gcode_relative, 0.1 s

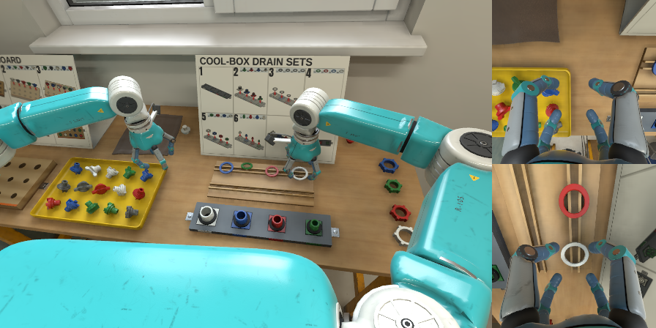R 487 -218 44, 1 0 -100, 64 -77 1, 61, tips 0 -37 123, 37 0 123, 0 37 123, -37 0 123. L 482 187 86, 0 0 -100, 66 -75 0, 61, tips 0 37 123, 37 0 123, 0 -38 123, -37 0 123. Base. Camera 33 -142 630, 62 11 -78, 8 -99 -8

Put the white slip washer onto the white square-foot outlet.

T1 G91 G1 X0.2 Y0.4 Z-3.3 A0.0 B0.0 C0.0 S60.2
T2 G91 G1 X0.0 Y0.0 Z0.0 A0.0 B0.0 C0.0 S61.7
